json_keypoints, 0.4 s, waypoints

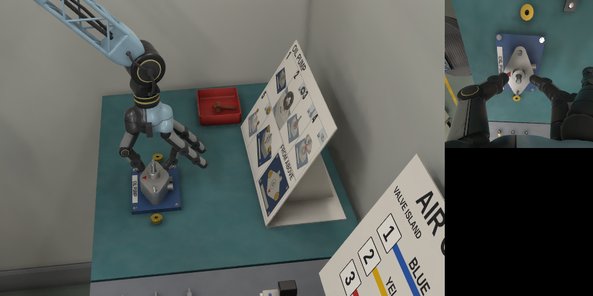R 701 2 84, -1 -1 -100, 99 -15 -1, 42, tips 0 -33 176, 30 122 159, 0 32 178, -30 121 160. Camera 537 -1343 1091, 20 79 -58, 96 -27 -3
{"arm": {"points": [702.6, 2.6, 204.5, 670.8, 6.5, 84.8, 731.7, -3.0, 84.2], "thumb": [0.0, -32.6, 175.9], "index": [30.3, 121.9, 158.8], "middle": [0.0, 32.4, 178.3], "ring": [-30.3, 121.1, 160.3]}}

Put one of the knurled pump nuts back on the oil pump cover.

{"arm": {"points": [693.9, -57.9, 233.2, 663.7, -53.7, 113.6, 720.9, -62.5, 112.8], "thumb": [0.0, -31.6, 175.9], "index": [30.3, 124.5, 157.0], "middle": [0.0, 29.9, 177.8], "ring": [-30.3, 125.1, 156.3]}}
